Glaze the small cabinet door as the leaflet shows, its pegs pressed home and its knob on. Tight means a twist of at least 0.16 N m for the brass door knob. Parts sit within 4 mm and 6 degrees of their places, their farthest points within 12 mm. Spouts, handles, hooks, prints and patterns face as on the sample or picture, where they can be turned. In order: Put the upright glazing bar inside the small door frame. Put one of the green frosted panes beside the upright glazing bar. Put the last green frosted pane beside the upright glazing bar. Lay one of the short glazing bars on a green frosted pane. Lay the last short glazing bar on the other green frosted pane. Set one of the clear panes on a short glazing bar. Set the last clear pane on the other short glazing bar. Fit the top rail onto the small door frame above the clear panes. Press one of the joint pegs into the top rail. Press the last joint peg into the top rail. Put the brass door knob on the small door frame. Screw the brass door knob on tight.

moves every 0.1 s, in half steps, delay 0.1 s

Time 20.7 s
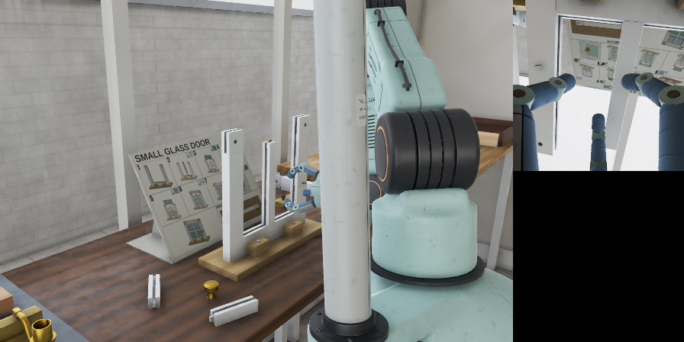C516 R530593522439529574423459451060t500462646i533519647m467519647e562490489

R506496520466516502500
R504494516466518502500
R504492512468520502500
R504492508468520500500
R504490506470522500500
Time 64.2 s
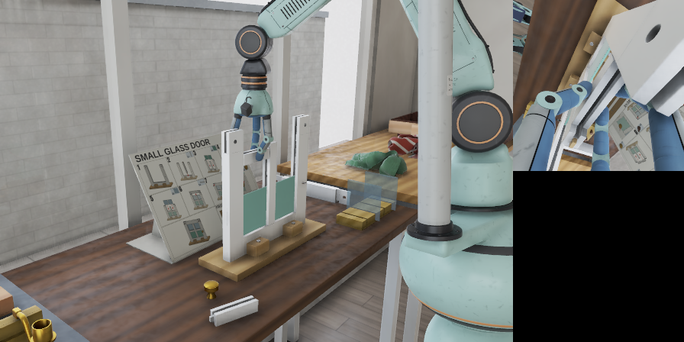C516 R502570514500600499424501565028t500484650i519516648m481516648e571458497

R502572500
R500552498
R500534498
R500522500
R502516500
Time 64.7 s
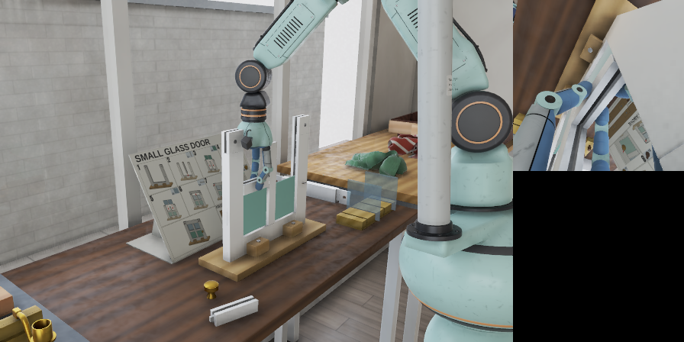C516 R502586514501600499423501564028t500484650i519517648m481516648e563464499

R500508500
hold
hold
Rt500507497i499496499m501496499
Rt500502499i500498500m500498500
R500502502t500499500i501500500m499500500
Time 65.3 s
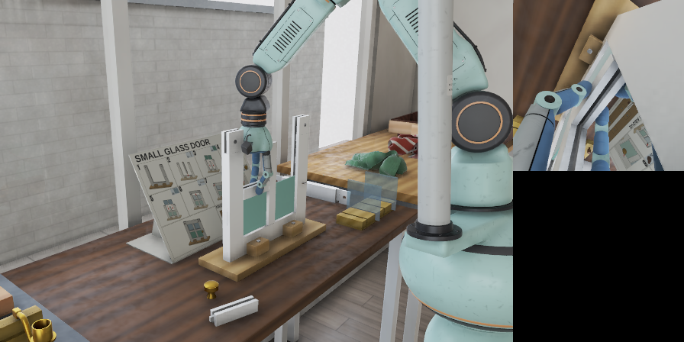C516 R502588514500600499423501564030t500482650i519517648m481517648e562465500

R498500502t500498500i503501500m497501500
R494496504t500496499i505502500m495502500
R490490508502500500500t500481496i515505499m485505499
R492478508t500475495i518506499m482506499
R494466504t500481496i511502499m489502499
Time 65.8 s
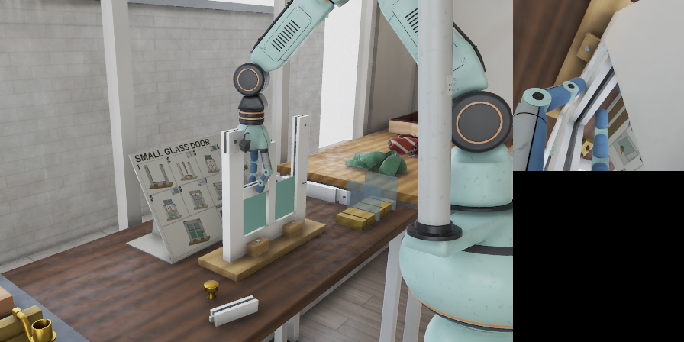C516 R501587515501600500423501564051t500469648i528520648m472520648e562465500

R498444502t500495499i502499499m498499499
R498426502t500503501i498497500
R496410504500504500500t500504501i498498500m502498500
R490398508500506500500
R484396510500508500500
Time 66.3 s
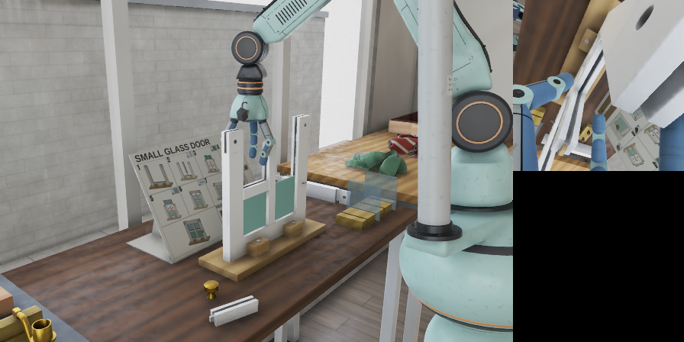C516 R499565517500600500425500566063t500461647i534520647m466520647e572458497

R480396504502512500500
R486402480500514500500
R494414452498514500500
R501440422498512498500
R503474404500510498500
